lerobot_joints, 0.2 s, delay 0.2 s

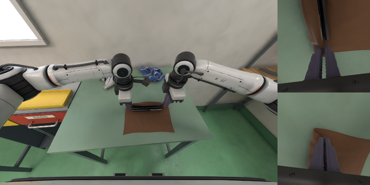R joints 76 39 -76 110 -103 96 155, 442 -149 893, 7 0 -100, -100 -6 -7, 3. L joints 83 23 -85 104 80 -92 -7, 431 54 892, 7 0 -100, -100 -6 -7, 8. Torso joints 348. Base. Head 0 48. Camera 149 0 1315, 67 0 -74, 0 -100 0
{"right_j1.pos": 75.6, "right_j2.pos": 39.0, "right_j3.pos": -76.5, "right_j4.pos": 109.7, "right_j5.pos": -102.9, "right_j6.pos": 96.0, "right_j7.pos": 155.0, "right_grip.pos": 2, "left_j1.pos": 82.5, "left_j2.pos": 23.4, "left_j3.pos": -85.5, "left_j4.pos": 103.8, "left_j5.pos": 79.7, "left_j6.pos": -92.5, "left_j7.pos": -6.9, "left_grip.pos": 6, "t1.pos": 347.8, "forward.pos": 0.0, "left.pos": 0.0, "turn_left.pos": 0.0, "pan.pos": 0.0, "tilt.pos": 48.1}

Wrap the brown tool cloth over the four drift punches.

{"right_j1.pos": 74.2, "right_j2.pos": 45.0, "right_j3.pos": -79.3, "right_j4.pos": 125.1, "right_j5.pos": -115.3, "right_j6.pos": 91.4, "right_j7.pos": 164.3, "right_grip.pos": 4, "left_j1.pos": 83.2, "left_j2.pos": 24.4, "left_j3.pos": -89.4, "left_j4.pos": 117.7, "left_j5.pos": 67.0, "left_j6.pos": -92.8, "left_j7.pos": 5.9, "left_grip.pos": 6, "t1.pos": 348.8, "forward.pos": -0.1, "left.pos": 0.0, "turn_left.pos": 0.0, "pan.pos": 0.0, "tilt.pos": 48.1}
